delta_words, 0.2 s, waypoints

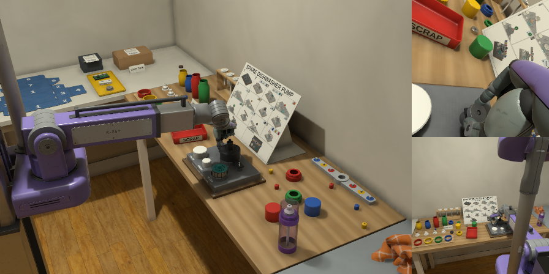R 16 941 1571, 0 100 0, 19 0 98, 4, tips 19 30 121, 16 64 122, 7 33 81, -8 30 73, -17 31 65. Base. Camera 1856, -2 50 87, 100 5 0

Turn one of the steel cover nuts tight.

R right 1 near 1 cw 14 close 4t498516494i503483495m500499496r500499496l501499496 B500500500
